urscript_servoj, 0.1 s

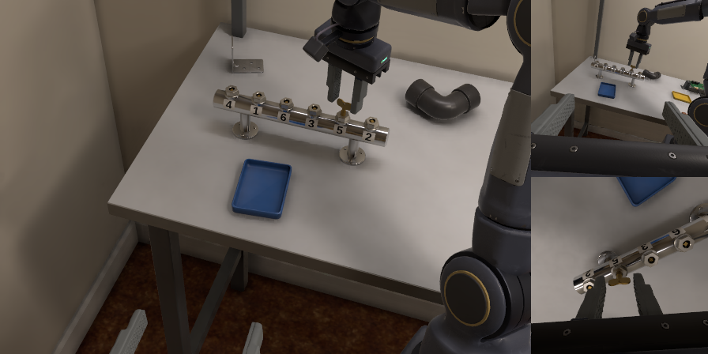R joints 39 4 2 92 -17 72 78, 328 -495 121, 0 0 -100, 93 -36 0, 34. L joints 2 2 1 119 65 71 70, 360 46 255, 9 -98 -18, -99 -12 13, 110. Torso joints 430. Camera 185 394 894, 20 -65 -73, -95 -31 2
servoj([0.6827, 0.0743, 0.0357, 1.6104, -0.2929, 1.2530, 1.3583]) # right
rq_move(177) # right
servoj([0.0324, 0.0332, 0.0209, 2.0791, 1.1424, 1.2327, 1.2214]) # left
rq_move(0) # left
set_torso([0.430])

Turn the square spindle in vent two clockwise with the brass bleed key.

servoj([0.6923, 0.0758, 0.0480, 1.6084, -0.2951, 1.2562, 0.8902]) # right
